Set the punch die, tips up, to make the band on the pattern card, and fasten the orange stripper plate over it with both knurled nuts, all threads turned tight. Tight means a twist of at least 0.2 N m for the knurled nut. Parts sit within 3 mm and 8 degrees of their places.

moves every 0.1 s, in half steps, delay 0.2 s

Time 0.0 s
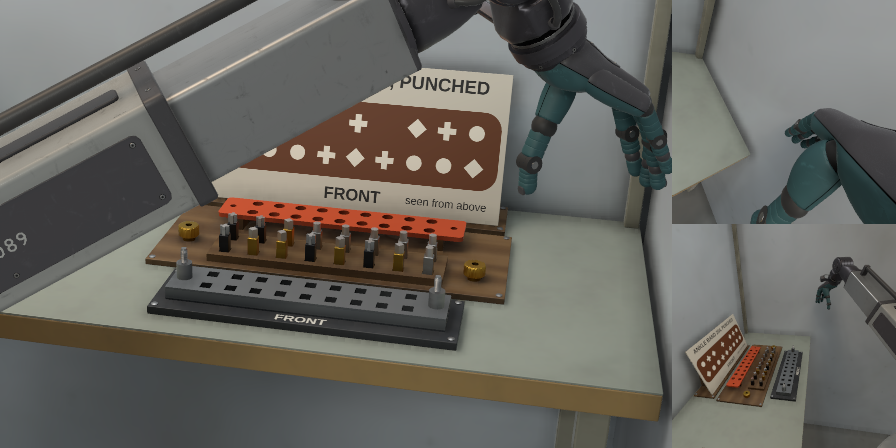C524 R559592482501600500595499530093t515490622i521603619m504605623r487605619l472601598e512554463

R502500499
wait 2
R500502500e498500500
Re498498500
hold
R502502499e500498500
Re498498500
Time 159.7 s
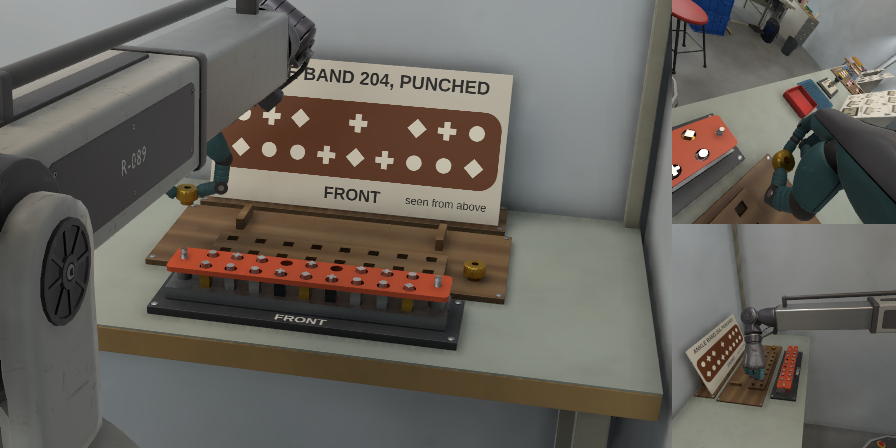C524 R459633557500600501401501484005t518529605i519564605m507533570r492528565l483531557e480581541

R506500452500464500500
R506500452498464500500
R504502451498464500500
R504506451498466500500
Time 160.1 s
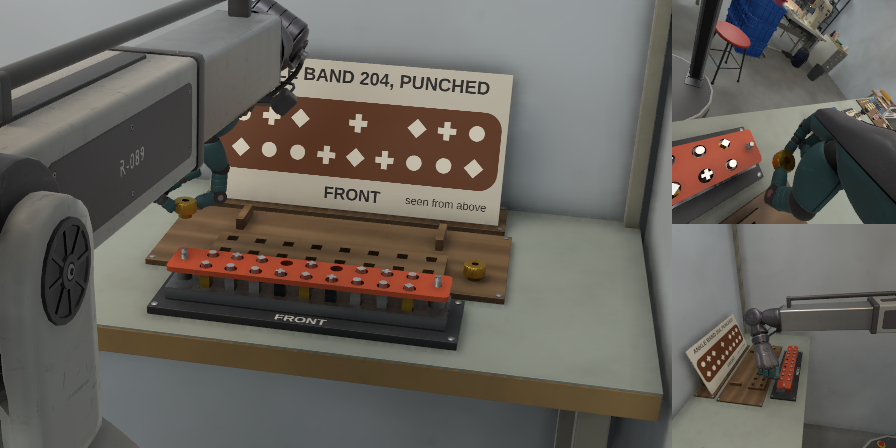C524 R460633547500600501409500458005t518529605i518564605m507533570r493529564l483531557e479581537

R503512462498468500500
R503520480498472500500
R502520492498482500500
R502512499500492500500
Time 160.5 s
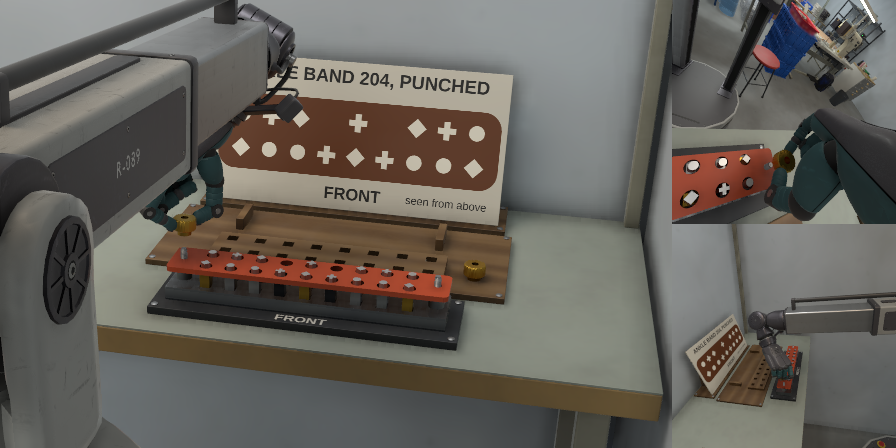C524 R460635538500600501422500437005t518529605i518564605m507533570r493529564l483531557e475582533

R502502499
hold
hold
R502500500
R500504500
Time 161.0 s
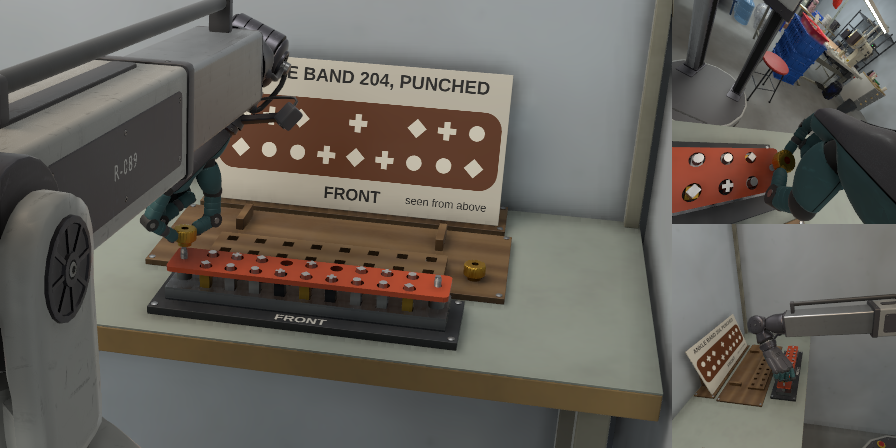C524 R460637538500600501426500433005t518529605i518564605m507533570r493529564l483531557e474585534

R500508500
R502508500
R502508500
R502506499
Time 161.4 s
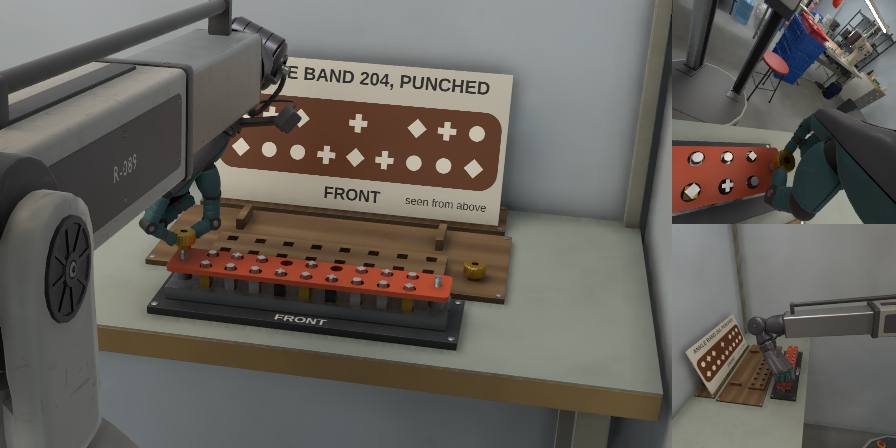C524 R460638538500600501426500433005t518529605i518564605m507533570r493529564l483531557e474586534

R502506499
R502506499
hold
hold
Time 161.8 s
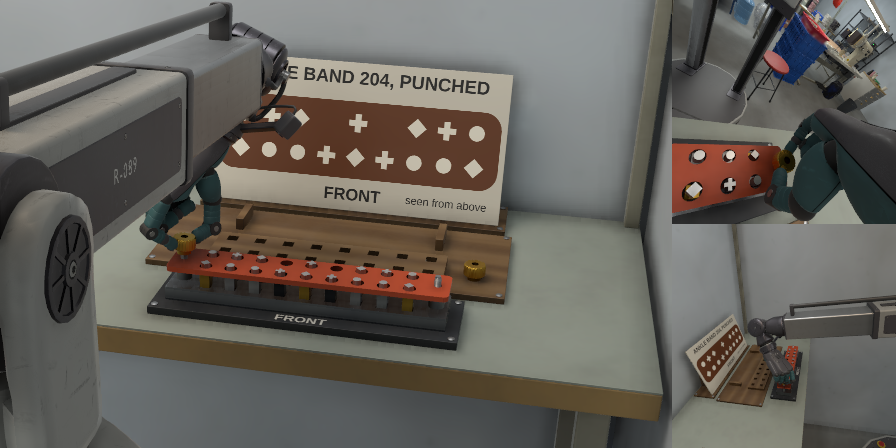C524 R460640538500600501426500433005t518529605i518564605m507533570r493529564l483531557e474587534

R502500500500518500500t500507496i501491496r499500499
R502498500500538500500t500510494i502488494
R504498499500556500500t501510494i503487494
R504498501500572502500
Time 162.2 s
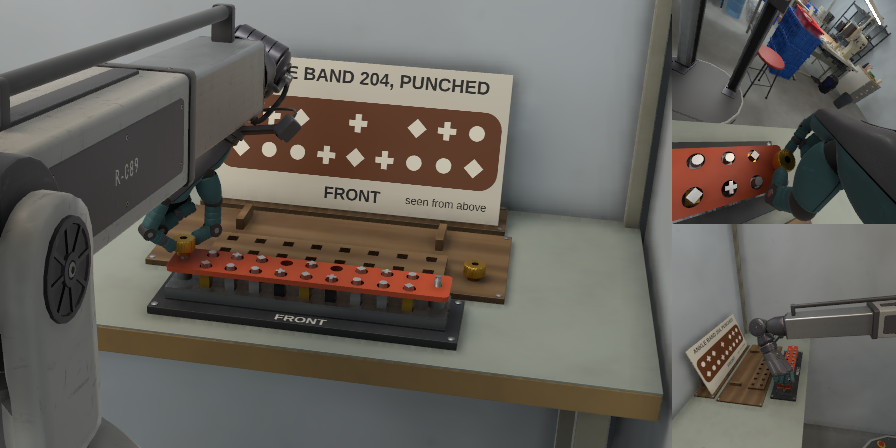C524 R460640538501600501420501440004t517529604i518565605m507533570r492529564l483531557e474587533

R504498499500590502500i502487494
R504498499502602500500
R504498499502608500500
R502498499502610500500
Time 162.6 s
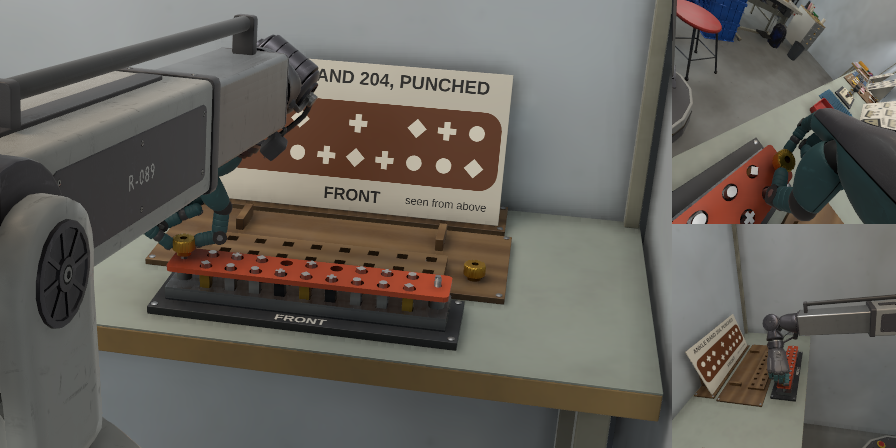C524 R461640538501600500400501495004t517530604i518565605m507533570r492529564l483531557e481587521

R503498497502610500500
R503498497502608500500
R503498497502610500500
R503498497502608499500
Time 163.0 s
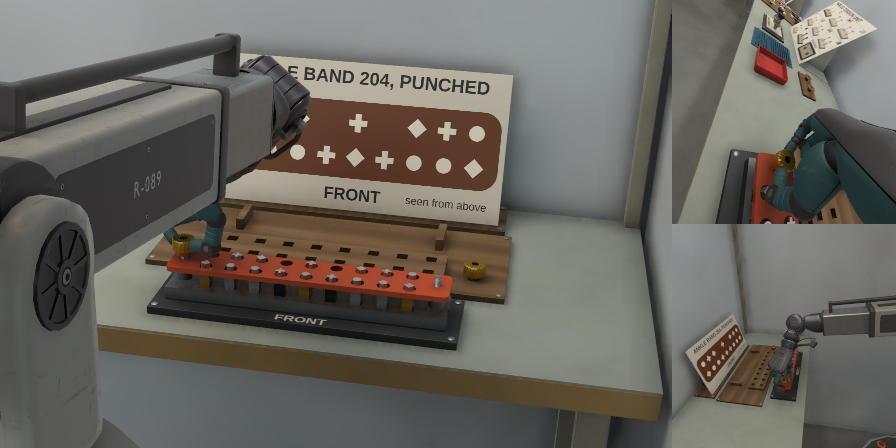C524 R461640538500600499428501569004t517529604i518565605m507533570r492529564l483531557e478587500

R503498497502602499500
R501498496502596499500
R501498496502596499500
R500498498501596496500
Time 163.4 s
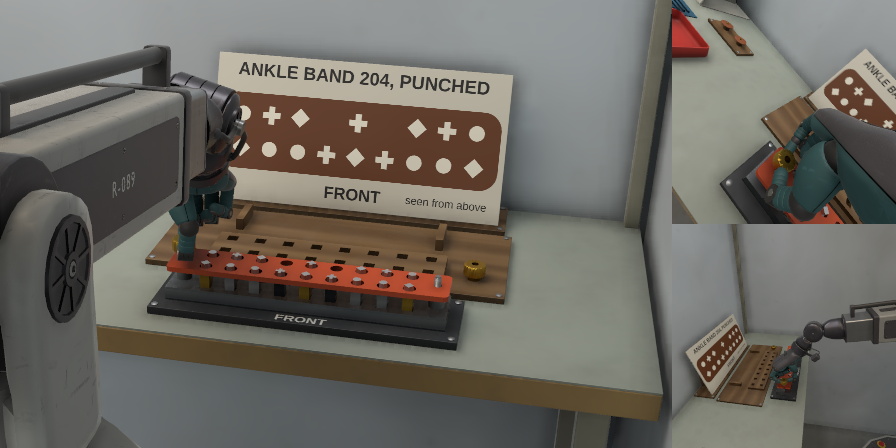C524 R461640537499600499498501600004t518530604i518565605m507533570r492529564l483531557e464586486

R500498498501596496500
R500498498500602498500
R500498498500608498500
R500498500499608496500
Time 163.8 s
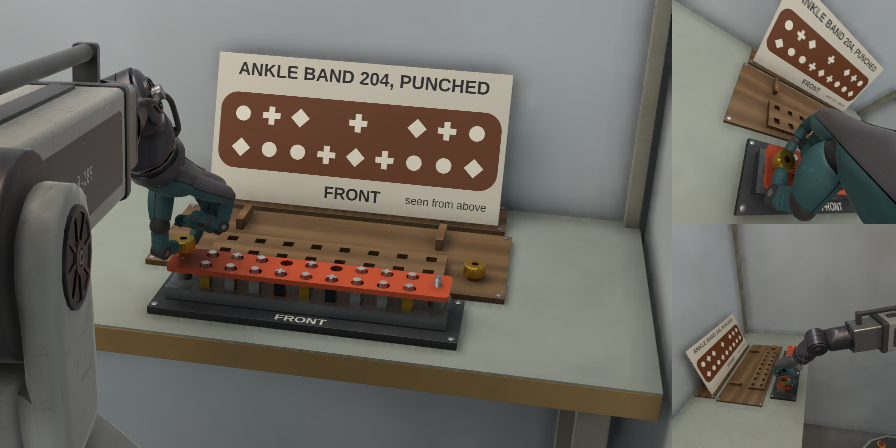C524 R461640537499600501565500576004t518530604i518565606m507533570r492529564l483531557e448586487

R500498500499608498500
R500498500499610498500
R502498500496608499500
R501498502496610499500
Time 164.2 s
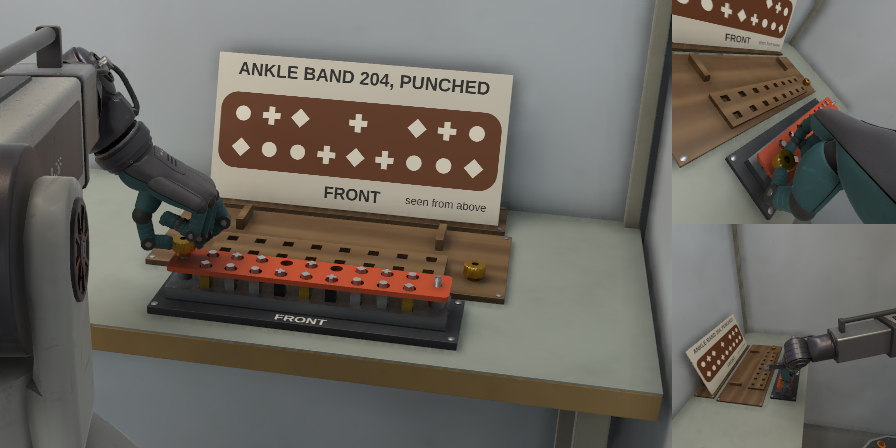C524 R460640536499600502600501504004t518530604i518565606m507533570r492529564l483531557e436587503

R501498502498602500500
R501498502498588500500
R502498500498562501500
R504498501498530501500
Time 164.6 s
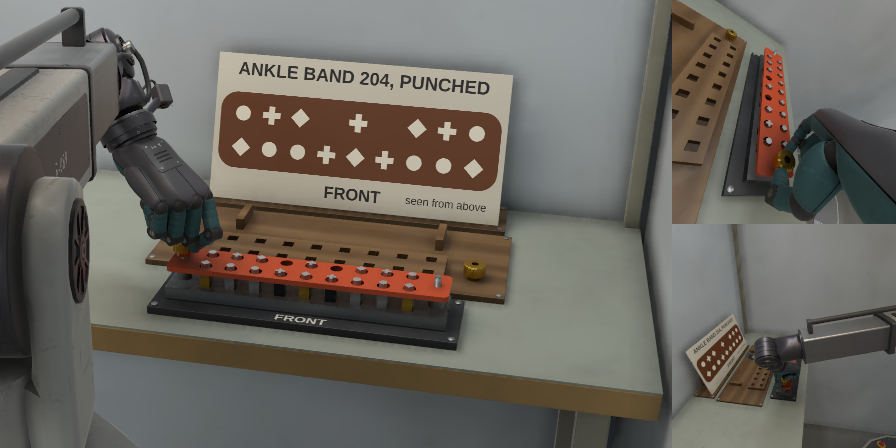C524 R460640537500600502574501433004t517529604i518565605m507533570r492529564l483531557e437587524

hold
hold
R502498499498496500500t501508495i502490495
R502498499498490500500t501503498i501496498
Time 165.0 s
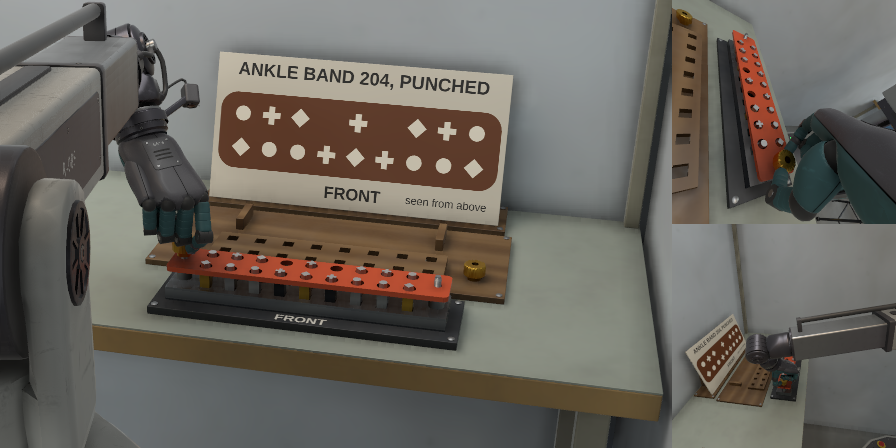C524 R460640537500600501559501419004t517529604i518565606m507533570r492529564l483531557e441587531

R504498499500476500500t499500500i500501500r500499500l501500500
R504498499500458500500t500499500r500499500l501500500
R504500499498440500500r500500499l500500501
R504500499498422500500t500499500i500501500r500501500l500500501
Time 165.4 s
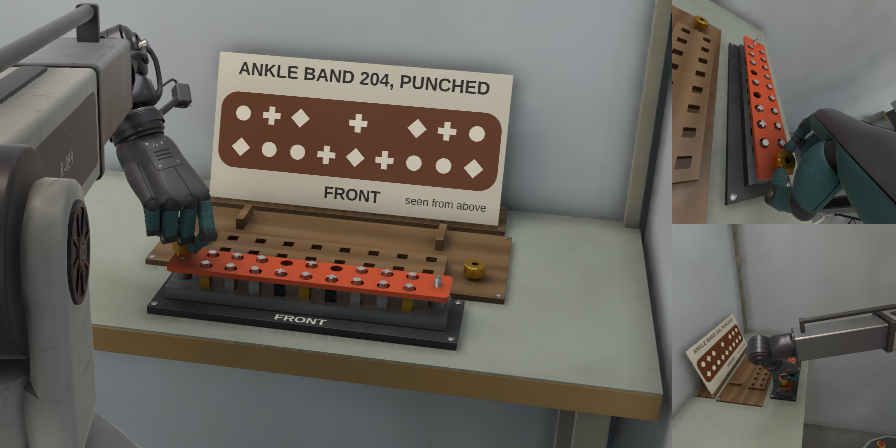C524 R460640537500600501569501428006t517529605i518566606m507533570r492528565l483531557e440587529

R502498499500408500500t499497499i500503500l500500501
R503498497500396500500t498493501i499507500m500500504r500500503l500500502
R505498497500392498500t498494500m499501510r500499505l500500508
R504498499502392499500t499498500m499501511r499502509l500500505
